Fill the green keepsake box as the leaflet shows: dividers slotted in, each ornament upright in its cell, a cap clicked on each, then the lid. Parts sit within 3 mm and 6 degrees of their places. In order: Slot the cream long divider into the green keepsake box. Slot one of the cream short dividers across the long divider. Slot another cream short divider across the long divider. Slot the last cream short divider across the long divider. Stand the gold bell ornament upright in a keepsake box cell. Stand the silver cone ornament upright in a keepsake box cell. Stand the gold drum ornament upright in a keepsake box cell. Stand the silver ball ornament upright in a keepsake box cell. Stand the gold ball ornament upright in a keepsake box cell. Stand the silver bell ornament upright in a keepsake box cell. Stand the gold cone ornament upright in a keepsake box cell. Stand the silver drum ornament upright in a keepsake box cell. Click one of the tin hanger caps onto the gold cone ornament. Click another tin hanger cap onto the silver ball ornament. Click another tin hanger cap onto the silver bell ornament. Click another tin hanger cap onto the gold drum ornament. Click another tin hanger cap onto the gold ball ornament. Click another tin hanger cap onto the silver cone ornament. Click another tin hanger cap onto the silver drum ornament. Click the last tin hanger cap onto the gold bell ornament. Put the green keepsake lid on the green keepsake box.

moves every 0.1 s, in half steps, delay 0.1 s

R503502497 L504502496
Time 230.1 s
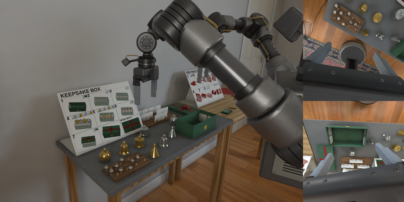C518 R567558523500600500451500413110e632489531 L494564444500600500549500587110e519495383

R503498497 L506500497
R503490497e475492496 L506494497e501502524
R503480497e476480498 L506482497e499490523
R504468496e476468498 L504470496e499476523
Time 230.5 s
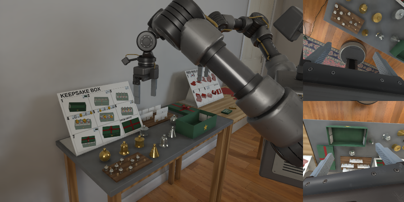C518 R567557523500600500451500413110e632489531 L494563444500600500549500587110e520494383

R504460496e475462496 L506460495e502470523
R503450497e476456492 L504452496e505464526
R503444497e475452491 L506446497e509462527
R503448497e476454492 L506452497e506464527
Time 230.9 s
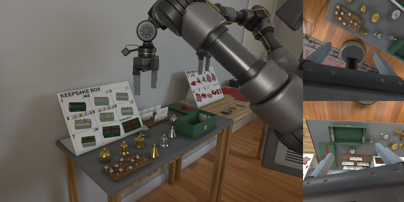C518 R567548523500600500451500413110e633481531 L494553444500600500549500587110e520486383

R503456497e473458495 L507458496e502468526
R503458497e475460496 L504460496e501470524
R503460497e473460498 L504462496e501470524
R503458497e475460496 L504460496e501468524
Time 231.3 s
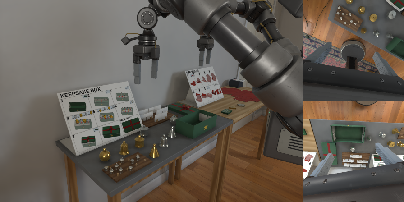C518 R567538523500600500451500413110e633471531 L494544444500600500549500587110e520476383

R503460497e473460498 L507462496e499470525
R503458497e473458495 L506460497e501468527
R503456497e473458495 L506460497e501468527
R504456496e473458495 L504458496e502468526
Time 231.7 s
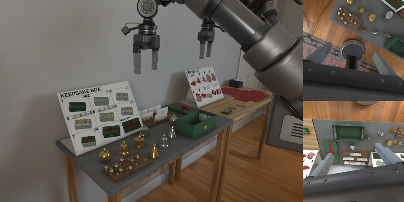C518 R567529523500600500451500413110e633462531 L494535444500600500549500587110e520468383

R503456494e473458495 L506458495e502468526
R504458496e473458495 L506460495e502468526
R503460497e472460496 L507462496e501470527
R503460497e472460496 L506462497e501470527
